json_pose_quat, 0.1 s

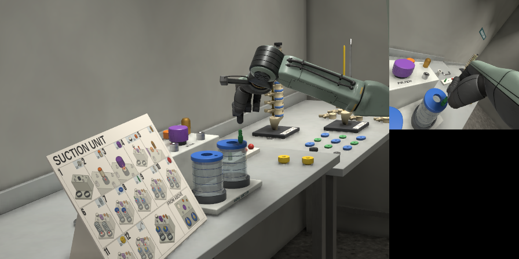R 478 -94 208, 23 -26 -94, 36 -87 33, 0, tips 41 67 103, 23 63 151, 8 54 97, -14 49 93. Base. Camera -27 1564 568, 35 -91 -22, -93 -35 -4
{"arm": {"position": [0.478, -0.094, 0.208], "rotation": [0.154, 0.964, 0.200, 0.087], "gripper": 0.000, "thumb": [0.041, 0.067, 0.103], "index": [0.023, 0.063, 0.151], "middle": [0.008, 0.054, 0.097], "ring": [-0.014, 0.049, 0.093]}, "base": [0.000, 0.000, 0.000]}

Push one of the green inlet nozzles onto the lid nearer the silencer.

{"arm": {"position": [0.478, -0.094, 0.207], "thumb": [0.031, 0.056, 0.099], "index": [0.023, 0.059, 0.150], "middle": [0.008, 0.052, 0.090], "ring": [-0.013, 0.049, 0.080]}, "base": [0.000, 0.000, -0.001]}
